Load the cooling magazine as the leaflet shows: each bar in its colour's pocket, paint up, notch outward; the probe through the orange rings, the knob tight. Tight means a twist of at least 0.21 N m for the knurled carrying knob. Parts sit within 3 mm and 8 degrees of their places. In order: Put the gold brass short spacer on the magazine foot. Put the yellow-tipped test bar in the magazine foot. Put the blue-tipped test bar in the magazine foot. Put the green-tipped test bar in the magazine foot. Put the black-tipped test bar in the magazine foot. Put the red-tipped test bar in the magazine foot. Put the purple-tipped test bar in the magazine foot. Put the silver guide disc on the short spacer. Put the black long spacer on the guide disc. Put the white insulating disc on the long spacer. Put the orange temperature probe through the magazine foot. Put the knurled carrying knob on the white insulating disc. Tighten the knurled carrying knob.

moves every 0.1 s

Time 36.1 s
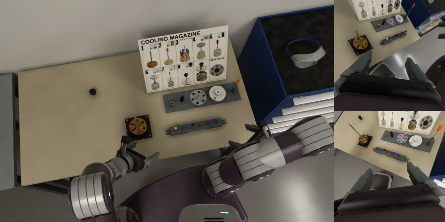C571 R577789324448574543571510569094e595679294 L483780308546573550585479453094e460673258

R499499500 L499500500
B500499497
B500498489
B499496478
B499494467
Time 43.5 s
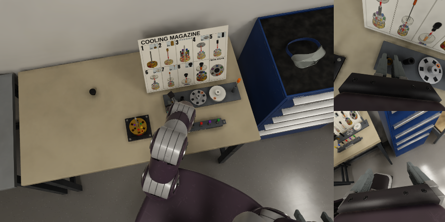C571 R637789248498574568599510493094e627679214 L509840381479576561594500534017e514730324

L493478492498497501500
L484472483498493501500
L476466474499488500500
L471462469500485500500
Re499500500 L468461466501484500500e491460485
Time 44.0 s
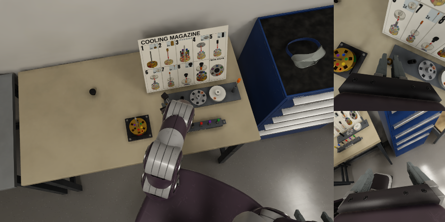C571 R637789248498574568599510493094e627679214 L501824371470578556588500547017e511713318

L466461466501483500500
L465463467501482501500
Re499500500 L463468468500480501500e490469487
L461473470500479502500
L463482475500480502500
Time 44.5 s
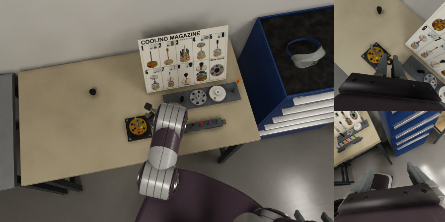C571 R637789248498574568599510493094e627679214 L482805353454577544568498573017e505694309

L468490481499482502500
L476495487499487501500
L484498492500491501500
L492499497500495501500
L497499499
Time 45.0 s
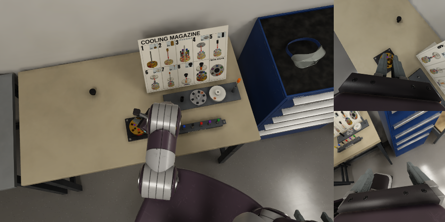C571 R637789248498574568599510493094e627679214 L471802347444576533551500586017e501692309

hold
hold
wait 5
L493500507
L488501512
L489502511501500500500
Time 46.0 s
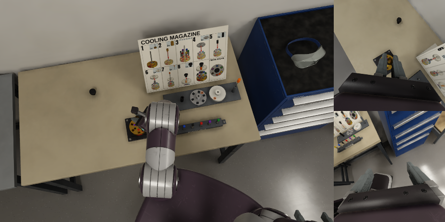C571 R637789248498574568599510493094e627679214 L468803349444576533551500586017e500692310

L493503508
L497505504
L499506500
hold
L500501500
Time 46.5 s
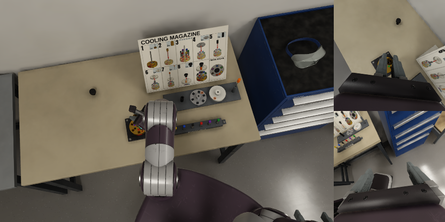C571 R637789248498574568599510493094e627679214 L466805351444576534551499586017e499695312

Le499496510
Le499496510
hold
hold
L499511500
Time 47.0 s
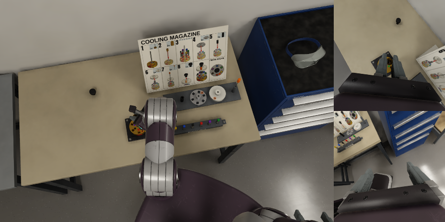C571 R637789248498574568599510493094e627679214 L466805351444576533551499586017e499695314

L499524500
L500534501e500530518
Re503499498 L500540501e501518511
L500542501e500538517
Re501500500 L500540501e500538516
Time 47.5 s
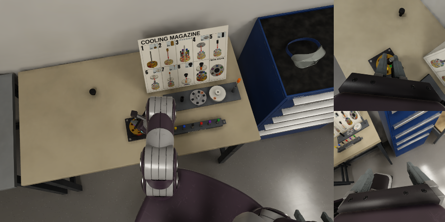C571 R637789248498574568599510493094e627679214 L466824351444576533550500586017e499711322

L500533501
L500523501
L500516501
L500510501
L500504501
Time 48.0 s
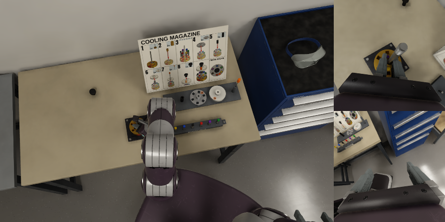C571 R637789248498574568599510493094e627679214 L466836351444576533551500586017e499723326

L500501501
hold
hold
L500500501500500499510
L500500501500500499509
hold
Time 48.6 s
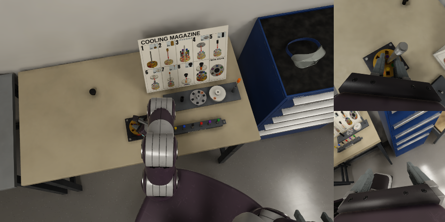C571 R637789248498574568599510493094e627679214 L466837352445576533551499586026e499724326

hold
hold
hold
L506492496500503500500
L513484492500505501500
L521481491498505502500
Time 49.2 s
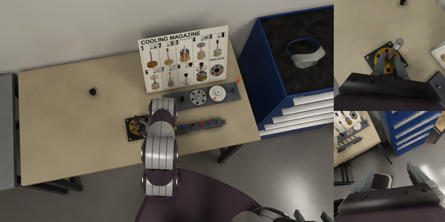C571 R637789248498574568599510493094e627679214 L469833350446576536554499584026e501720324

L528483492497503503500
L535489496500496504500
L540495500503488504500
L544499501505480501500
L545501499505475497500
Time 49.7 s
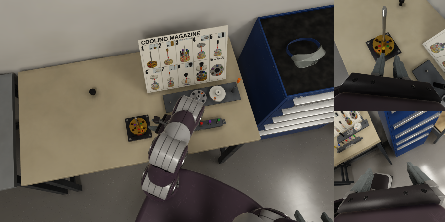C571 R637789248498574568599510493094e627679214 L489828348437572529542500591026e522718323

L543502497502471494500
L541502496499468493500
L535502496498471492500
L528502497497476492500
L519501498497482494500
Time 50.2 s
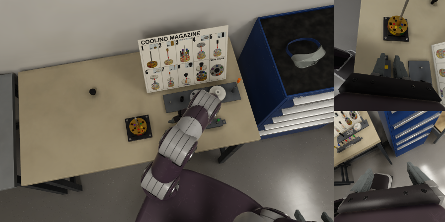C571 R637789248498574568599510493094e627679214 L509829346439579497492498600026e532718328

L512501498498488496500
L506501499499494497500
hold
hold
hold
hold
